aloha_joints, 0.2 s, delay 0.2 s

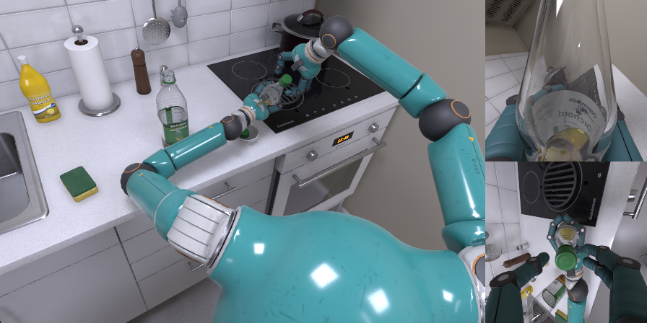R joints 121 24 -61 65 84 -77 -165, 583 158 236, 39 40 -83, -47 -69 -55, 51, tips 0 -34 145, 12 33 147, -12 33 147. L joints 50 57 -31 103 -14 -15 134, 673 181 138, 88 -46 9, -35 -78 -52, 0, tips 0 7 141, 12 -10 142, -12 -8 141. Torso joints 444. Camera -249 137 736, 69 10 -72, 21 -97 7
[0.868, 0.992, -0.542, 1.799, -0.236, -0.265, 2.345, 0.00, 0.000, 0.007, 0.141, 0.012, -0.010, 0.142, -0.012, -0.008, 0.141, 2.113, 0.411, -1.065, 1.130, 1.460, -1.346, -2.872, 0.40, 0.000, -0.034, 0.145, 0.012, 0.033, 0.147, -0.012, 0.033, 0.147, 0.444]

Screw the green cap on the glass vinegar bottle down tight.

[0.874, 1.002, -0.553, 1.802, -0.228, -0.270, 2.346, 0.00, 0.000, -0.014, 0.129, 0.012, -0.004, 0.140, -0.012, 0.001, 0.138, 2.128, 0.434, -1.085, 1.141, 1.492, -1.341, -2.872, 0.33, 0.000, -0.030, 0.145, 0.012, 0.029, 0.147, -0.012, 0.029, 0.147, 0.444]
